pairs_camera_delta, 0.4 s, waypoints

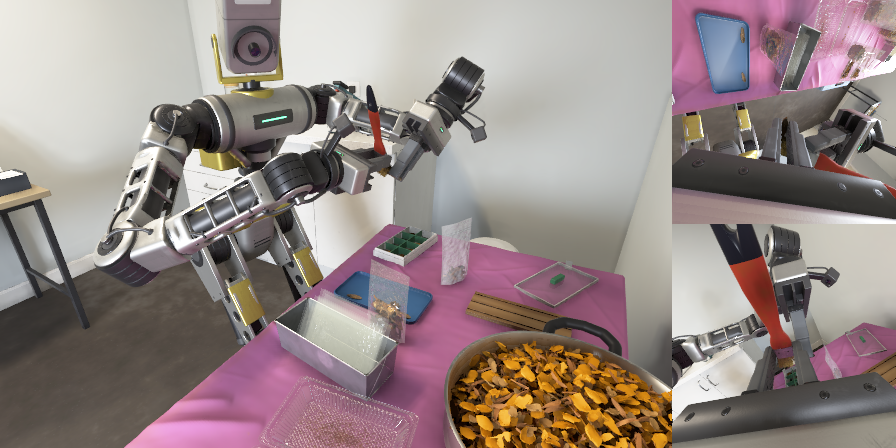R 77 -122 708, 71 -26 66, 68 50 -53, 25. L 118 -98 730, -56 82 7, -48 -25 -84, 9. Base. Camera 520, -4 -91 -42

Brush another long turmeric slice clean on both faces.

R: position x=-1 y=+0 z=-2 grip=-10 | L: position x=+0 y=+0 z=+0 grip=-1 | base forward=+0 left=+0 turn_left=+0.0
